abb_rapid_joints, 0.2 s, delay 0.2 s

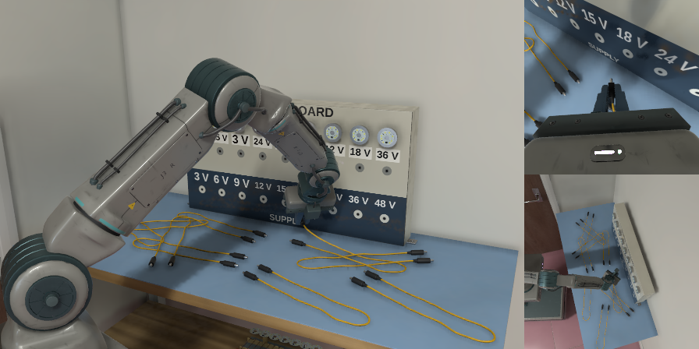R joints 22 45 21 87 36 35 -88, 722 33 61, 39 50 -77, 78 -62 -1, 11. Torso joints 430. Base. Camera -253 -696 545, 72 63 -29, 66 -75 -2
MoveAbsJ [21.5,45.1,20.8,86.9,36.0,34.6,-87.9], vmax, fine, tool0;
g_MoveTo 11.0;
Set_torso [429.7];
Set_base [0.0,0.0,0.0];

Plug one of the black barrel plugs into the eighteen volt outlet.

MoveAbsJ [16.1,39.8,17.2,94.0,41.3,20.7,-75.1], vmax, fine, tool0;
g_MoveTo 0.0;
